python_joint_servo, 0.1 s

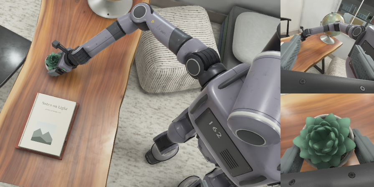R joints 17 76 -46 76 41 -39 -107, 414 -666 805, 39 -45 -80, -75 -66 0, 85. L joints 55 29 -23 111 -58 70 -21, 361 53 1273, -20 -98 -7, -97 19 16, 94. Torso joints 422. Camera 613 -17 2142, -31 -24 -92, -84 53 15
right.servo_j([0.288, 1.320, -0.801, 1.327, 0.712, -0.682, -1.874])
right.gripper.move(0.085)
left.servo_j([0.958, 0.513, -0.393, 1.945, -1.013, 1.215, -0.366])
left.gripper.move(0.094)
torso.move(0.422)

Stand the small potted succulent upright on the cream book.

right.servo_j([0.293, 1.322, -0.802, 1.325, 0.723, -0.688, -1.887])
right.gripper.move(0.080)
